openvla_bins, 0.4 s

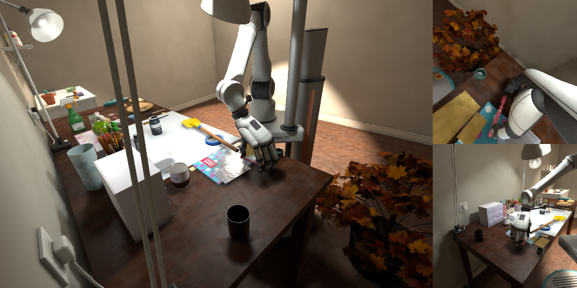R 162 62 832, -1 82 58, 76 39 -53, 102, tips 20 9 176, 25 130 177, 8 135 177, -18 116 173, -40 119 155. Camera 507, -9 -87 -49

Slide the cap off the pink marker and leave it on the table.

132 128 124 128 128 128 163 129 129 128 130 124 128 126 119 129 128 128 128 128 128 128
